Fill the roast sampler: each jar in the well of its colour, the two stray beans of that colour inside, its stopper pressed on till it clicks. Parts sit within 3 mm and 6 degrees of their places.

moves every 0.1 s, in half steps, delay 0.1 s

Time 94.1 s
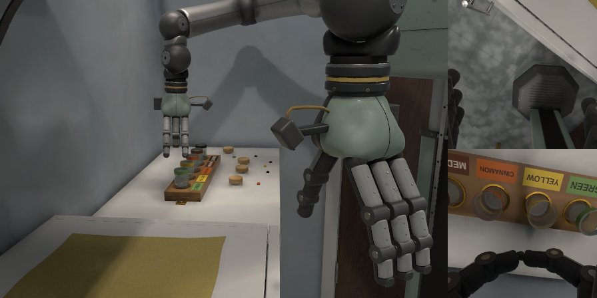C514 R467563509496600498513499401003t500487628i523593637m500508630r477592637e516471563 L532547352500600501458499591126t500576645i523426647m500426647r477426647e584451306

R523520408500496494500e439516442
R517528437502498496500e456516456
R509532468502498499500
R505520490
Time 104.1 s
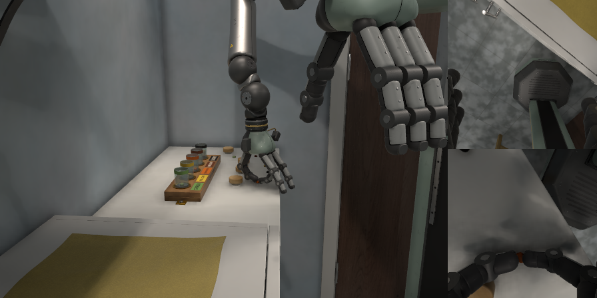C514 R521588508504600496578494438003t500487628i523587641m500508630r477588640e515456560 L532517352500600501458499591126t500576645i523426647m500426647r477426647e584421306

Ri500503498r500502499
R502498499i500503498r500503499
Rr500502499
Ri500502499r500501499
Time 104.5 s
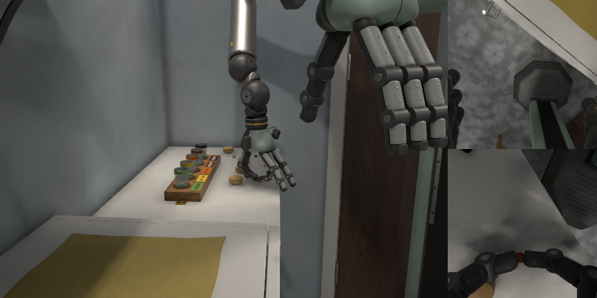C514 R521587508504600496578494438003t500487628i523590639m500508630r477591638e515455560 L532517352500600501458499591126t500576645i523426647m500426647r477426647e584421306

Ri500502499m500499500r500503498
R503496500i500501499r500501499
R501482502i500501499m500498499r500500499
R498464501r500501499
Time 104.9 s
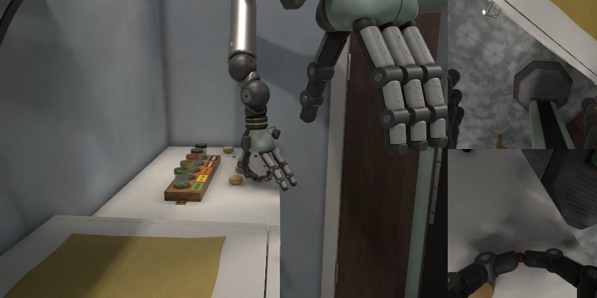C514 R521587508504600496578494438003t500487628i523592638m500508630r477593637e515455560 L532517352500600501458499591126t500576645i523426647m500426647r477426647e584421306

R484446506501498502500r500501499
R465434512501496502500
R444440517501494502500
R425452523503494503500
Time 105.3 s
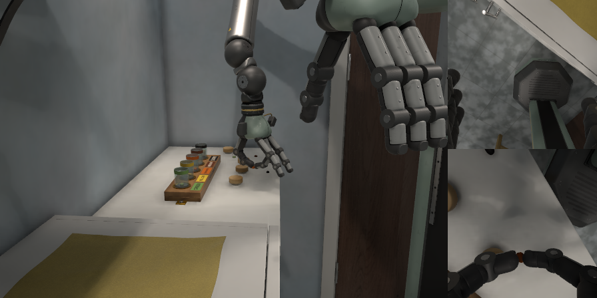C514 R517576510504600497579495439003t500487628i523593637m500508630r477593637e520449565 L532517352500600501458499591126t500576645i523426647m500426647r477426647e584421306

R413466528503494503500
R410478531501496502500
R409484529501496502500
R410488528503494503500
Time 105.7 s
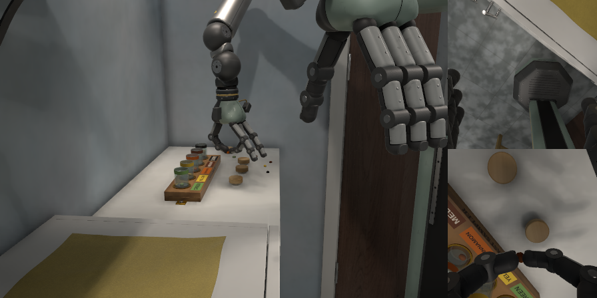C514 R499568516502600498582497443003t500487628i523593637m500508630r477593637e522445567 L532517352500600501458499591126t500576645i523426647m500426647r477426647e584421306

R416494528503494503500
R426500525503496503500
R448512516
R475520508501498502500
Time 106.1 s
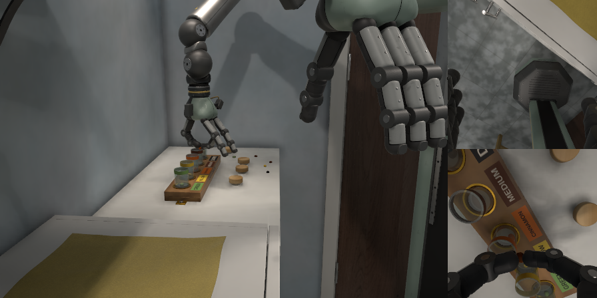C514 R480567522501600499584499446003t500487628i523593637m500508630r477593637e518446564 L532517352500600501458499591126t500576645i523426647m500426647r477426647e584421306

R494514502
R501502502
hold
hold
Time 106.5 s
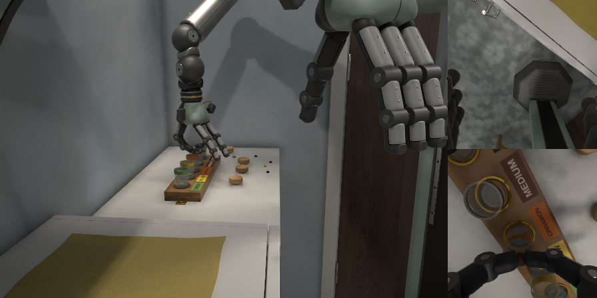C514 R477570523500600500585499447003t500487628i523593637m500508630r477593637e516447562 L532517352500600501458499591126t500576645i523426647m500426647r477426647e584421306

R502500499
R502502499m500499500
Rt500499500m500501500
hold
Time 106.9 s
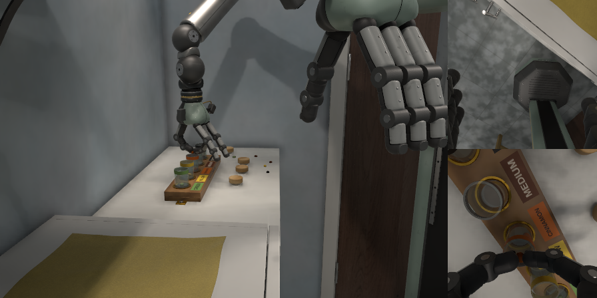C514 R477570523500600500584500447003t500487628i523593637m500508630r477593637e516447562 L532517352500600501458499591126t500576645i523426647m500426647r477426647e584421306

Rt500498500m500502500
R504496502t500496500i500504497m500506500r500504497
R512488505t500495500i500507495m500508500r500507495
R525480513i500508494r500508494
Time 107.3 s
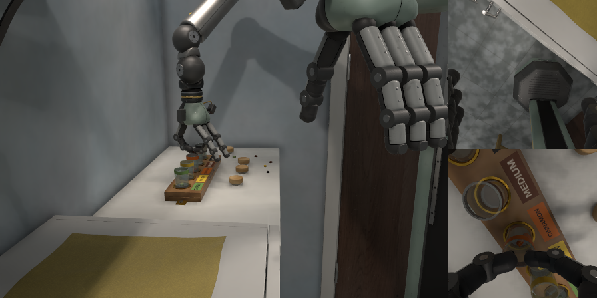C514 R477570523500600500584500447007t500485628i523593636m500510630r477593636e516447562 L532517352500600501458499591126t500576645i523426647m500426647r477426647e584421306

R549482529t500498501
R574492545499498498500i500503497r500503497
R588498556r500502498
R593500557499498498500i500502498
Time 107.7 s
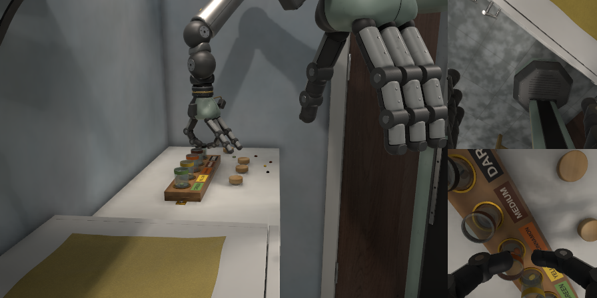C514 R489568531501600500585499447017t500482629i523601631m500517630r477601630e527441570 L532517352500600501458499591126t500576645i523426647m500426647r477426647e584421306

R591502556499498498500i500504497e563474530 Le498498501
R590506554499498498500e561474527
R589508553499498498500i500502498e555476521
R591512556497498497500e551476516
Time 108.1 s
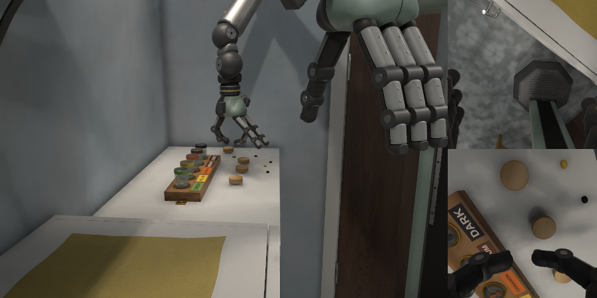C514 R506569541502600499585498448017t500482629i523602629m500517630r477602629e538437575 L532517352500600501458499591126t500576645i523426647m500426647r477426647e584420306

R588518556
R588526556
R580538549500498497500e489496496
R568546544e458506489
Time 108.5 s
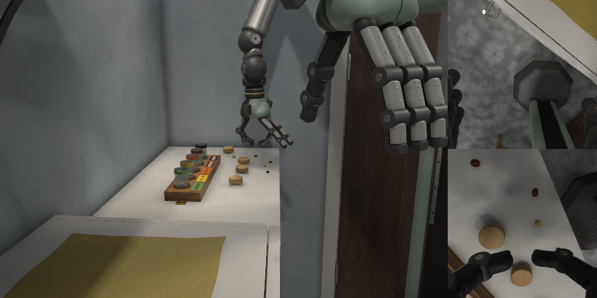C514 R525573554503600498586496449017t500482629i523603629m500517630r477602629e547432577 L532517352500600501458499591126t500576645i523426647m500426647r477426647e584420306

R542546527e454520487
R522540513e461528486
R510522502e478520493
Re492506497
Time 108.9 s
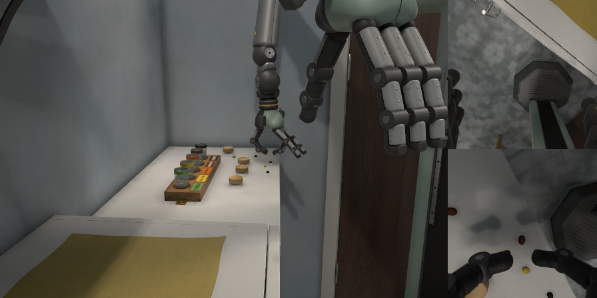C514 R535583560505600498586495450017t500482629i523603629m500517630r477602629e538436575 L532517352500600501458499591126t500576645i523426647m500426647r477426647e584420306

R502498499
hold
hold
hold
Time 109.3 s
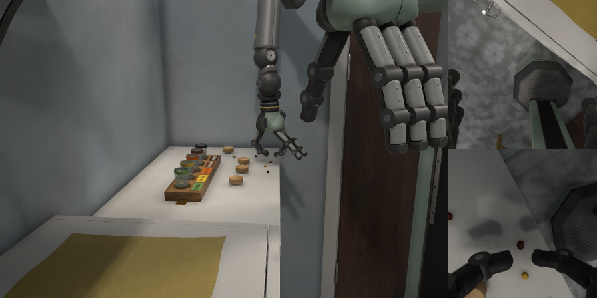C514 R535584560504600498586495450017t500482629i523603629m500517630r477602629e537437574 L532517352500600501458499591126t500576645i523426647m500426647r477426647e584420306

hold
R500498497
hold
hold
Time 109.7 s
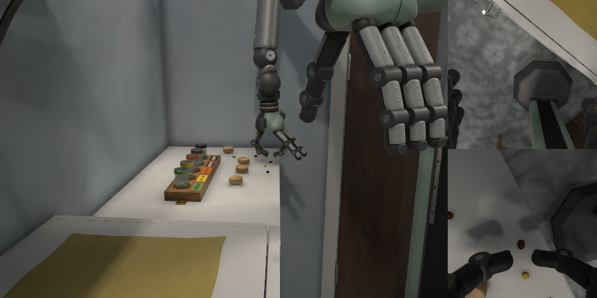C514 R535584560504600498586495450017t500482629i523603629m500517630r477602629e537437574 L532517352500600501458499591126t500576645i523426647m500426647r477426647e584420306

hold
R503516500500508500500
R504530502500516500500
R504526502
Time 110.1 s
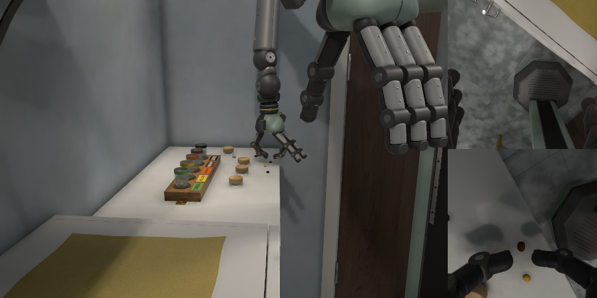C514 R535587560504600497583495445017t500482629i523603629m500517630r477602629e534440573 L532517352500600501458499591126t500576645i523426647m500426647r477426647e584420306

R503516500498504501500
R503506500
hold
R504502499
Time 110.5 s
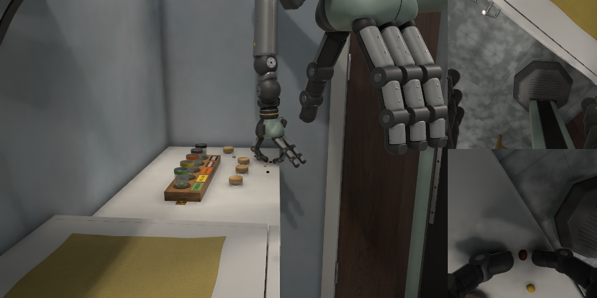C514 R535589560504600497582495443017t500482628i523603629m500517630r477602629e533441573 L532517352500600501458499591126t500576645i523426647m500426647r477426647e584420306

Rt500500501m500499500
Rt500504501m500495500
hold
Rm500495500
Rt500503501m500496500
